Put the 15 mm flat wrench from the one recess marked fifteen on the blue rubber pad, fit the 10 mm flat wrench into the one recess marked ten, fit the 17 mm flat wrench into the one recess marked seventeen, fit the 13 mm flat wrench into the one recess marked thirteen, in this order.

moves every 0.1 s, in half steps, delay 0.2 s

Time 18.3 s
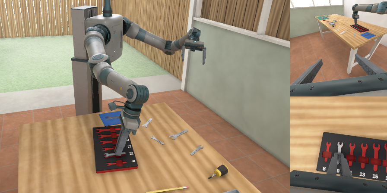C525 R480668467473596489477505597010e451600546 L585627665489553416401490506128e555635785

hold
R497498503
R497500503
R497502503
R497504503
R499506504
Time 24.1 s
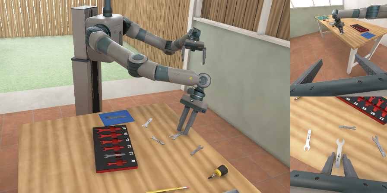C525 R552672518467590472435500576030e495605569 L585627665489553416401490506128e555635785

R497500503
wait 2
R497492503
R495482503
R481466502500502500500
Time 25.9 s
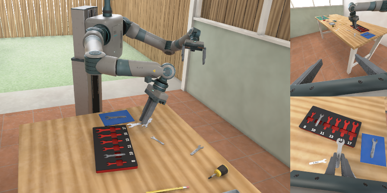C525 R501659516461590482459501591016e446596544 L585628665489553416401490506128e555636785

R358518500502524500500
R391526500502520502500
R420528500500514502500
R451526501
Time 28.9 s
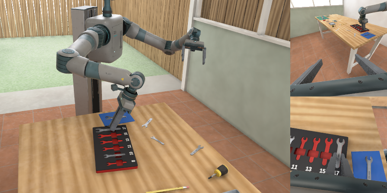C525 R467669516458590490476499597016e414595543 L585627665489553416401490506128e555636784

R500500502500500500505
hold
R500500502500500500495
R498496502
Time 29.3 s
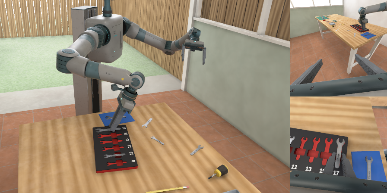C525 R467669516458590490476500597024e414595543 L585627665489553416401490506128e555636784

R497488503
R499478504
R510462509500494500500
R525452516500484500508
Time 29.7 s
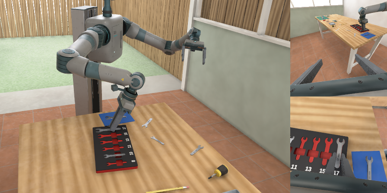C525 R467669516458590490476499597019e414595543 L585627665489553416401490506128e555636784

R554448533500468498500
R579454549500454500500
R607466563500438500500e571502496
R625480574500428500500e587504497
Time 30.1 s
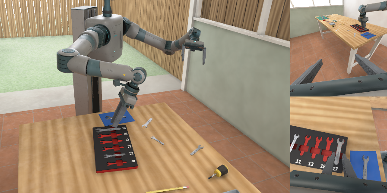C525 R471663518459590487470499595027e415594543 L585627665489553416401490506128e555636785

R635496580500422498500e597504500
R637508583500420498500e598512504
R626520576500428498500
R608528566500438498500
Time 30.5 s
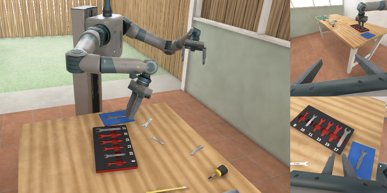C525 R489659528467590474437500578027e427595542 L585627665489553416401490506128e555635785

R583538552500452498500
R559540538500466498500
R535536525500478498500
R517526514
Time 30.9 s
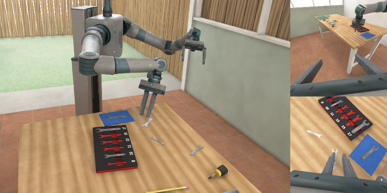C525 R508664539479591464413500550027e440597544 L585627665489553416401490506128e555635784

R507514506
hold
R500500502500500500500
hold
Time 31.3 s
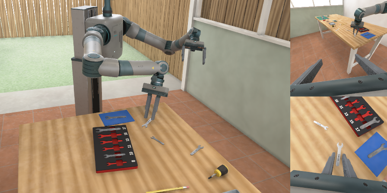C525 R513669542483591462409500542027e443599544 L585627665489553416401490506128e555635785

R497498503
hold
R497500503
R497504503
R499508504
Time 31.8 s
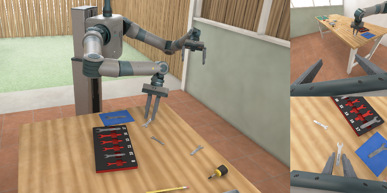C525 R513669542483591462409500542027e443600544 L585627665489553416401490506128e555635785

R499510504
R499510504
R499510504
R498508502
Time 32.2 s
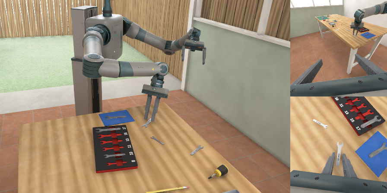C525 R513671542483591462409500542027e443600544 L585627665489553416401490506128e555635784

hold
R498500502500500500473
hold
hold
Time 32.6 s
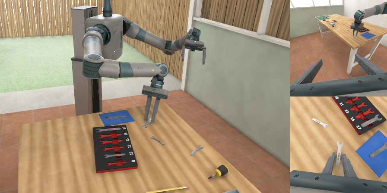C525 R513672543483591462409500542026e443601544 L585627665489553416401490506128e555635784

hold
R500496500
R500488500
R495474495500502500500
R487456487500508500500
R471446467500518500500
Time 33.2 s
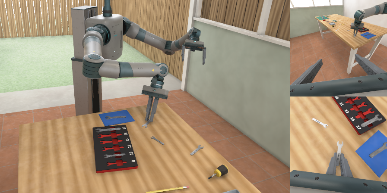C525 R513672542482591462409500542013e443601544 L585628665489553416401490506128e555635784

R451446444500530500500
R431452416498544500500
R415458396498554500500
R406468384498562500500
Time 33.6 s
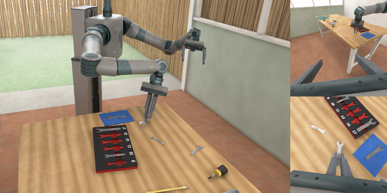C525 R509665538480591464412500548013e440598544 L585627665489553416401490506128e555635784

R403476379500564500500e456484496
R399486378500566502500e466488498
R399494376498566502500e476490499
R406504384498562502500
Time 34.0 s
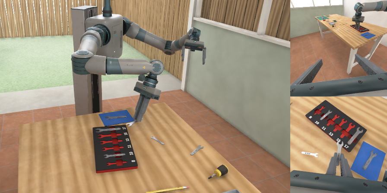C525 R495660520470591472432500573013e431596543 L585627665489553416401490506128e555635785

R415514394496556501500
R431522415496544501500
R447528437496534501500
R466530459498522500500
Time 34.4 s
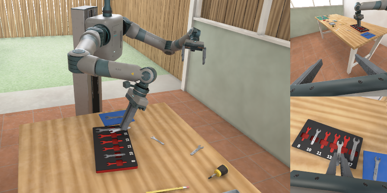C525 R480660501461591485462499593013e427594542 L585627665489553416401490506128e555635785

R481526477498512500500
R490518491
hold
hold
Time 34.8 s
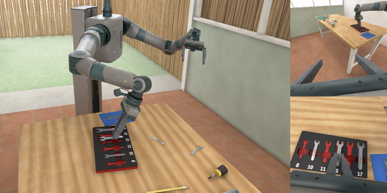C525 R473665492459591491477499597013e428596543 L585627665489553416401490506128e555635785

hold
hold
R500502502
R502506502
R501510504
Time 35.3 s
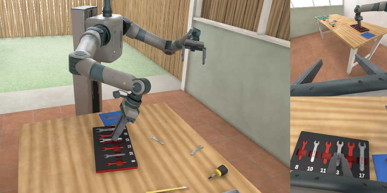C525 R473666492459591491478500597013e428596543 L585627665489553416401490506128e555635785

R501508504
R499508504
R500508502
hold
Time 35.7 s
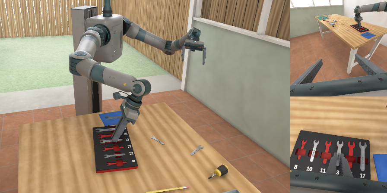C525 R473668492459591491478500597013e428597543 L585627665489553416401490506128e555635785

hold
hold
hold
R500500502500500500510
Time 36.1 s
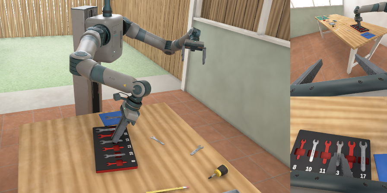C525 R473669492459591491478500597013e429597543 L585627665489553416401490506128e555635785

R500500502500500500504
hold
hold
R499492504
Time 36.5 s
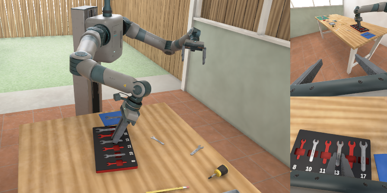C525 R473669492459591491478500597017e429597543 L585628665489553416401490506128e555636785

R499482504
R497468503
R497452505
R494432515500500500540
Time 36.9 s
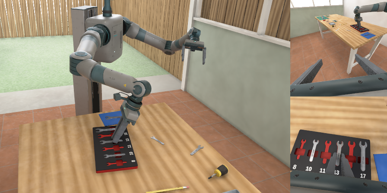C525 R473668492459591491478500597017e429597543 L585627665489553416401490506128e555635785

R489410528500500500540
R485404538500500500540
R485416540500500500510
R488434536
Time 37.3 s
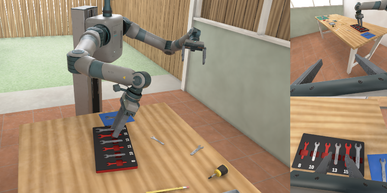C525 R473658494459591491478500597057e426595542 L585628665489553416401490506128e555635785

R488446534e486482499
R491450531e490470500 Le500496498
R489452528e490462500 Le502496498
R490454524e493460503
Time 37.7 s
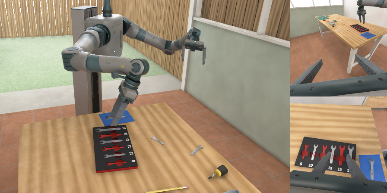C525 R471647500459591490477500597060e421592542 L585627665489553416401490506128e555635785

R492458519e495464503
R495466513e500470502
R496476509e504476501
hold
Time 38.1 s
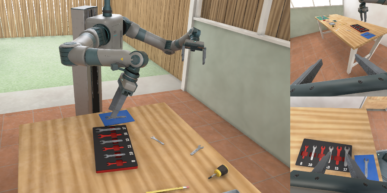C525 R470640503459591490477500597060e419586543 L585627665489553416401490506128e555635785

hold
hold
hold
hold
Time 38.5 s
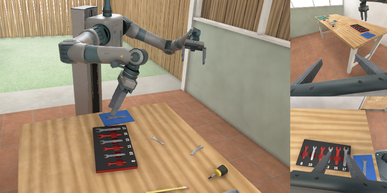C525 R469638504459591491478500597060e418583543 L585627665489553416401490506128e555635785

hold
hold
hold
hold
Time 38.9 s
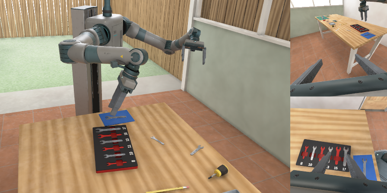C525 R469638504459591491478500597060e418583543 L585627665489553416401490506128e555635785

hold
hold
hold
hold
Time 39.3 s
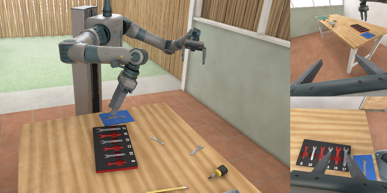C525 R469638504459591491478500597060e418583543 L585627665489553416401490506128e555635785

done
